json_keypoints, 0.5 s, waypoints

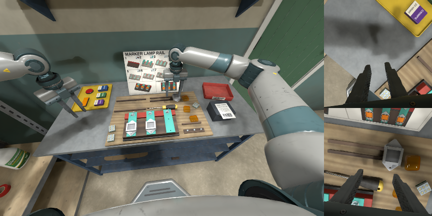R 655 -140 98, -1 0 -100, -1 -100 0, 71. L 517 368 148, 0 0 -100, 78 -62 0, 33. Base. Camera 133 -8 573, 65 -7 -76, -11 -99 0
{"right": {"points": [656.2, -140.6, 218.2, 655.6, -94.9, 98.3, 655.2, -185.6, 98.0]}, "left": {"points": [517.6, 368.1, 268.1, 538.2, 351.7, 148.0, 496.6, 384.5, 148.1]}, "base": [0.0, 0.0, 0.000]}

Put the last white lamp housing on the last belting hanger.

{"right": {"points": [700.0, -176.9, 181.2, 701.4, -131.2, 61.4, 700.9, -221.9, 61.1]}, "left": {"points": [517.2, 368.2, 267.8, 537.9, 351.4, 147.9, 496.3, 384.3, 147.8]}, "base": [0.0, 0.2, 0.000]}
